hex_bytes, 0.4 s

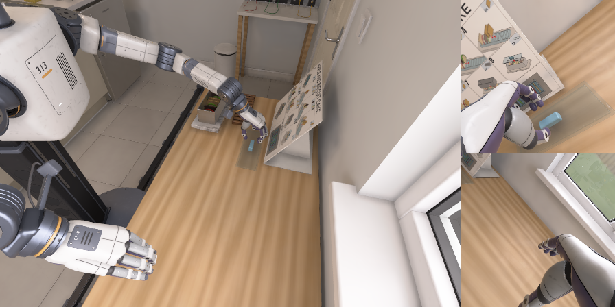R -199 483 160, 0 100 0, 100 0 4, 96, tips 15 -12 123, 21 106 124, 4 106 125, -13 107 122, -28 104 102. L 110 664 688, 0 100 0, -97 0 23, 39, tips 15 -20 124, 23 -74 126, 6 -74 125, -10 -40 66, -22 -39 60. Base. Camera 732, 2 74 67, 100 -3 0

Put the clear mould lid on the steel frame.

8008008008008008000008008008008008008008008008008008008008008008008017FE87C800800800B747FE7B980A8008588008008437FF800800800800800800800800800
